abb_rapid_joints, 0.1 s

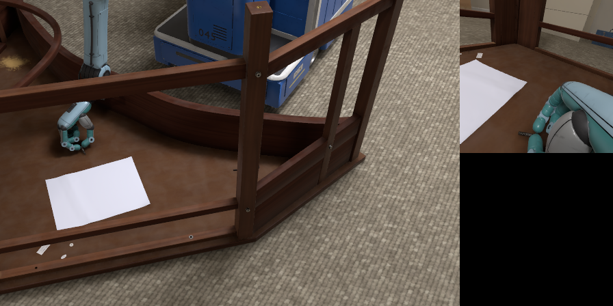R joints 28 89 45 36 -34 -37 42, 864 -198 30, 22 34 -91, 89 -45 5, 0, tips 20 41 128, 22 64 130, 8 52 86, -12 48 77, -26 46 70. Camera 1666 823 1287, -60 -34 -72, -51 86 2
MoveAbsJ [27.9,88.9,45.1,36.2,-33.9,-37.3,42.2], vmax, fine, tool0;
g_MoveTo 0.0;
Set_thumb [20.3,41.2,128.1];
Set_index [22.2,64.3,129.6];
Set_middle [7.8,51.5,86.4];
Set_ring [-11.6,47.6,76.7];
Set_little [-25.7,46.2,69.6];

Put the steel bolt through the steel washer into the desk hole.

MoveAbsJ [27.8,88.5,45.3,36.4,-33.7,-37.3,42.1], vmax, fine, tool0;
Set_thumb [20.6,42.9,128.2];
Set_index [21.9,63.7,129.2];
Set_middle [7.7,51.5,86.2];
Set_ring [-11.6,47.7,76.4];
Set_little [-25.1,46.2,70.4];
